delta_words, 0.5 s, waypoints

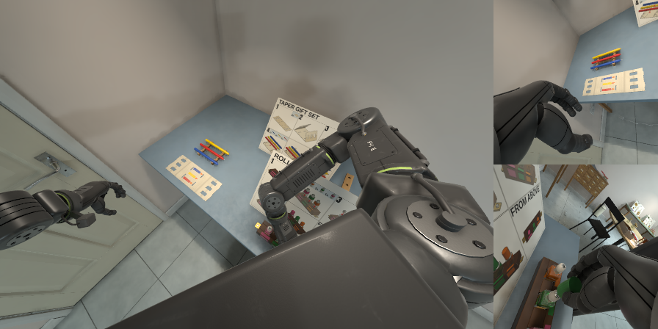R 136 629 130, 0 100 0, 57 0 -82, 17, tips 13 25 104, 20 54 105, 5 54 105, -9 36 47, -18 35 43. L -364 439 177, 0 100 0, 5 0 -100, 36, tips 13 -15 104, 20 -63 105, 6 -63 105, -8 -34 55, -18 -32 50. Base. Camera 758, 0 82 58, 100 0 0

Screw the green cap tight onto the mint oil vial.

R left 2 down 9 away 4 tipaway 0 close 15t501513496i498492498m500494498r500500500l500500500 L right 1 close 1t500500500r500500500l501500500 B500500500
